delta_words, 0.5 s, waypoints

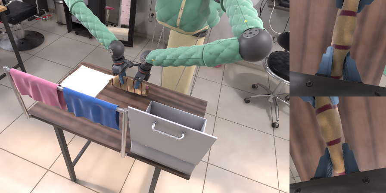R -49 812 968, 21 97 -8, -40 1 -92, 20. L 35 811 932, -21 97 8, 40 1 92, 19. Camera 1653, 7 69 72, 100 -10 0

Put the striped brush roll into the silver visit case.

R up 9 tipaway 0 close 1 L up 8 tipaway 0 close 1
